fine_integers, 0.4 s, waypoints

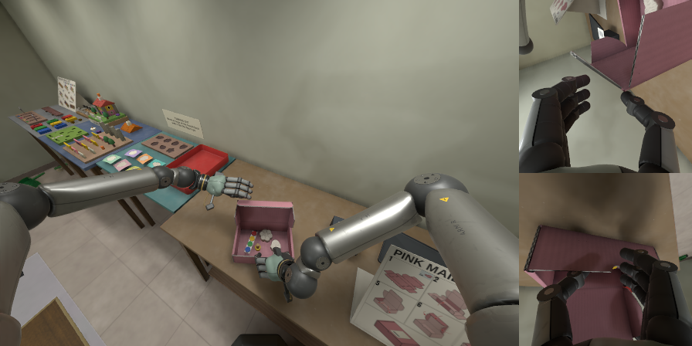R 408 -36 71, 54 28 -80, -39 92 6, 45, tips 0 -33 146, 23 30 146, 0 29 146, -23 30 146. L 585 52 232, -3 -94 -34, 39 30 -87, 46, tips 0 33 145, 23 -31 146, 0 -31 146, -23 -31 146. Base. Head 0 41. Camera 140 1 732, 75 0 -66, 0 -100 0
40789,-3566,7055,-4763,24633,2392,4480,0,-3304,14557,2303,2959,14632,0,2946,14619,-2303,2970,14649,58463,5246,23178,5083,23636,-16641,4599,0,3259,14468,2303,-3108,14624,0,-3110,14624,-2303,-3081,14616,0,0,0,-1,7220

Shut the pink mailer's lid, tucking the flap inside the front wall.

40765,-3526,6563,-4732,24645,2425,4314,0,-3104,14457,2303,3051,14618,0,2989,14600,-2303,3039,14629,58444,5234,23166,5087,23635,-16639,4634,0,3351,14454,2303,-3118,14618,0,-3120,14618,-2303,-3162,14604,8,-17,1,-2,7238
